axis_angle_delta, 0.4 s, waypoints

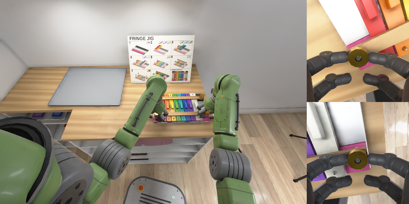R 539 -186 35, 0 0 -100, 10 -99 0, 23, tips 19 -19 131, 18 20 131, -18 16 130, -18 -17 130. L 464 94 36, 0 0 -100, -23 -97 0, 24, tips 18 20 131, 18 -20 131, -18 -17 130, -18 16 130. Base. Camera 105 17 673, 58 14 -81, 24 -97 0

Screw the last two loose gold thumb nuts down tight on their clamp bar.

right position: 0.0 0.7 -0.1; rotation: 0.00 0.01 -1.00 22.8; gripper: 0.6; thumb: 0.0 0.6 -0.4; index: 0.0 -1.1 -0.6; middle: 0.0 -0.9 -0.5; ring: 0.0 0.9 -0.4
left position: 0.4 0.7 0.0; rotation: 0.00 0.01 -1.00 22.4; gripper: 0.6; thumb: 0.0 -0.7 -0.4; index: 0.0 1.1 -0.6; middle: 0.0 0.9 -0.5; ring: 0.0 -0.9 -0.5
base: 0.0 0.0 0.0
